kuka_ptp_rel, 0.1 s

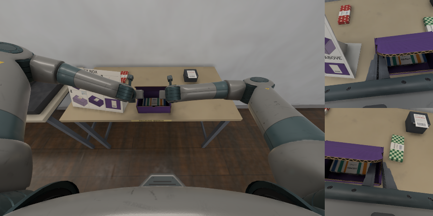R joints 75 24 -95 114 30 -87 96, 658 -46 141, 67 1 -74, -1 -100 -2, 18. L joints 97 35 -124 121 34 -67 110, 654 172 142, 65 0 -76, 3 -100 2, 2. Torso joints 766. Base. Head 0 52. Camera 131 1 684, 61 0 -79, 0 -100 0

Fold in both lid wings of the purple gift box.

R: PTP_REL {A1 -1.20, A2 -0.14, A3 -1.55, A4 0.20, A5 -5.70, A6 -0.63, A7 1.59}
L: GRIP(0.0)
